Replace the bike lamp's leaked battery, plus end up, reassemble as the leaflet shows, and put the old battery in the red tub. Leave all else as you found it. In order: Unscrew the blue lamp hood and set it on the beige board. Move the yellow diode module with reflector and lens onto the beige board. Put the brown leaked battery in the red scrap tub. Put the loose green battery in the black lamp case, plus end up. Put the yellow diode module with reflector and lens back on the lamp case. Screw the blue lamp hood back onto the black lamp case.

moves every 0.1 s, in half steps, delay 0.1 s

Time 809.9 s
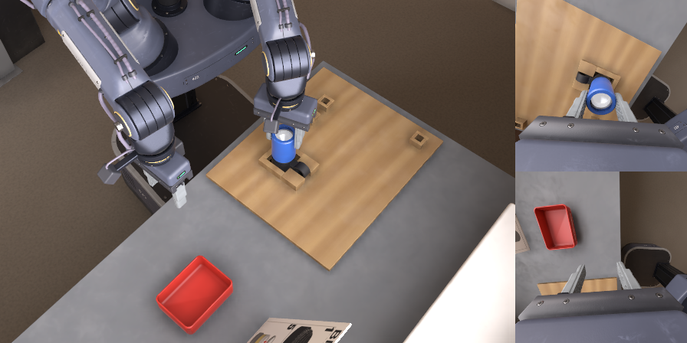C557 R455730390500600500426500568059e409647449 L509747430500600500402500521049e490658500

L500488503500434500500
L500476503500472500500
L500458503
L500448503
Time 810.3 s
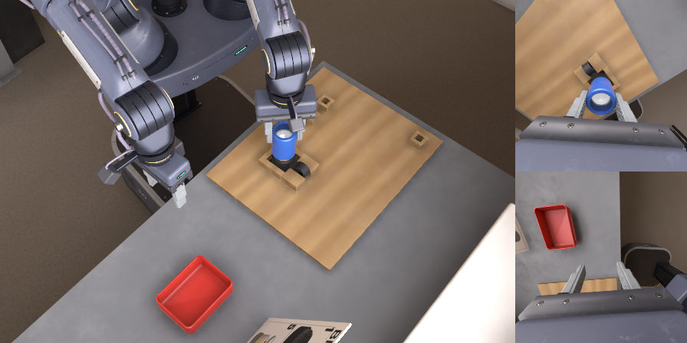C557 R455730390500600500426500568059e409647449 L509742430500600500400500491049e487658501

L502440501
L502442501
L500450503
L499464504
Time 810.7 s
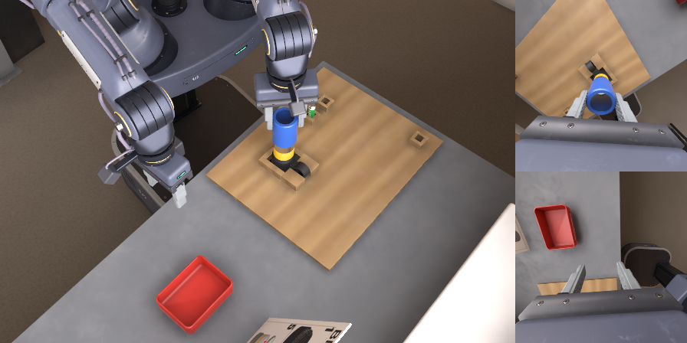C557 R455730390500600500426500568059e409647449 L509731429500600500400500491049e488655503

L500480503
hold
hold
hold
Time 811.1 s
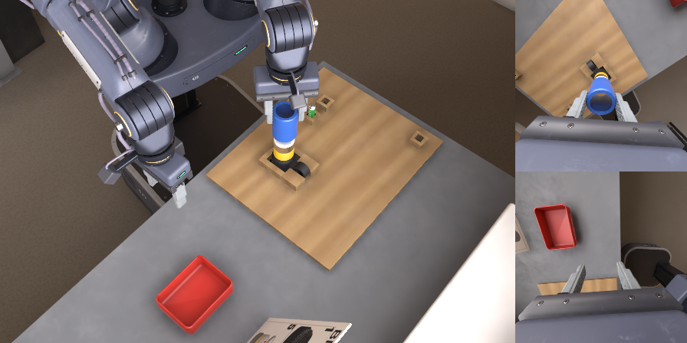C557 R455730390500600500426500568059e409648449 L509729429500600500400500491049e488655504

hold
L508490506500502500500
R503498505 L521482512500504500500
R520498517 L546486525498508499500
R541500532 L572496539500514500500
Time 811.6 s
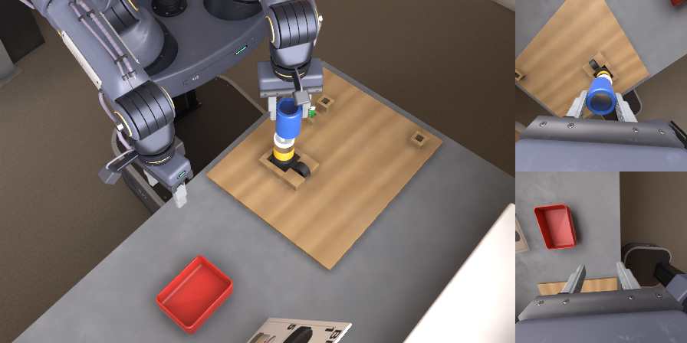C557 R457730391500600500427500568059e410647449 L513727431500600500400500494049e490653505

R566504552 L596502548500518500500
R587506567 L607504552500522500500
R598506576500498500500 L610506555500522500500
R601506578 L609510553500522500500
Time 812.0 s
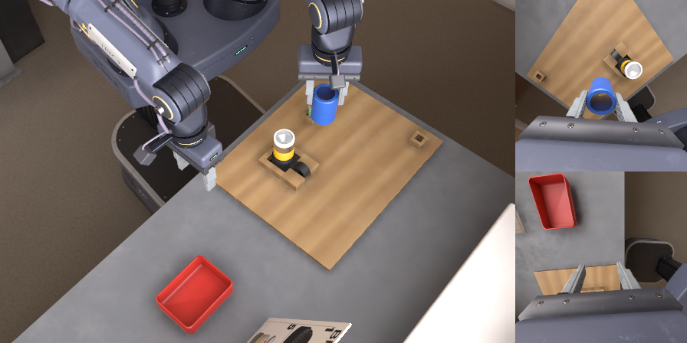C557 R473732403500600500426500567059e415647450 L534728441500600500400500509049e501650510

R601506578 L597526549500520500500
R598506576 L578548538498516499500
R600506577 L551576526500510497500
R595506573500498500500 L524592515
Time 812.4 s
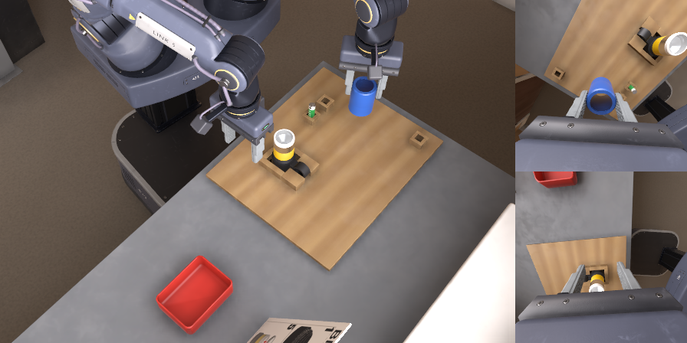C557 R494733419500600500426500567059e427648449 L551738449500600500402500520049e511651511

R580508563 L506590505500502500500
R563510549 L500574503
R537520531 L499548502
R520526517 L497530500500500500515
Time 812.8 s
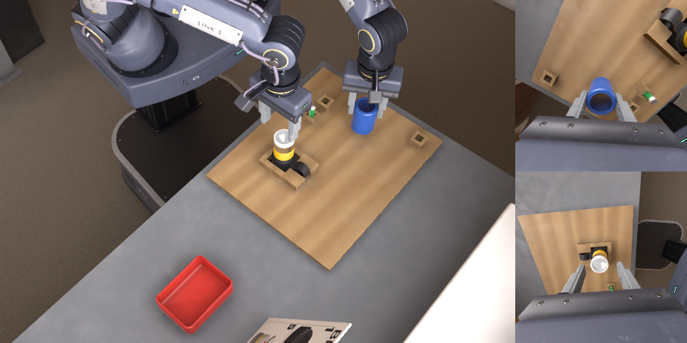C557 R508736429500600500425500567059e437650449 L552754450500600500402500521049e513656505

R506520508 L500514500
L499504502
R499500502
hold
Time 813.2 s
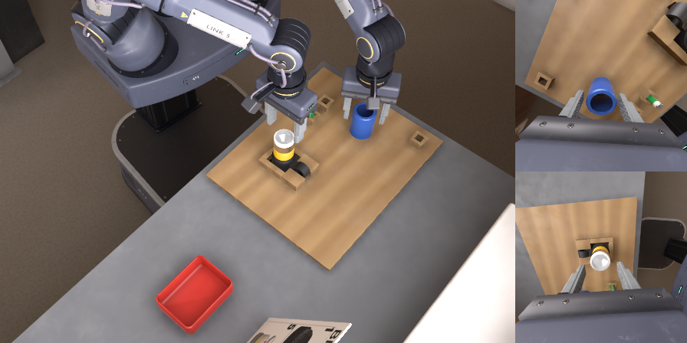C557 R509739430500600500425500567059e439651449 L552756450500600500402500521064e513657505

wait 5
R497498500
hold
L497498500
hold
